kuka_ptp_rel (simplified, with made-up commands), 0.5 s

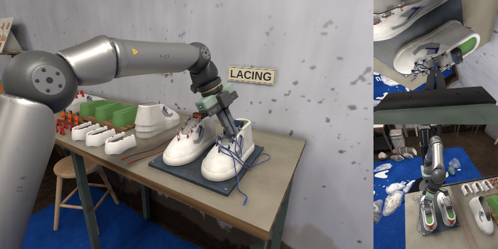R joints -17 27 -31 70 -10 71 105, 635 -121 128, 20 -42 -89, 89 -31 34, 3. Torso joints 282. Base. Camera 69 -349 374, 77 52 -36, 56 -83 0

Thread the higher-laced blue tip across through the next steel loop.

PTP_REL {A1 0.69, A2 -0.79, A3 1.43, A4 0.77, A5 1.96, A6 -1.70, A7 -2.03}
GRIP(0.0)
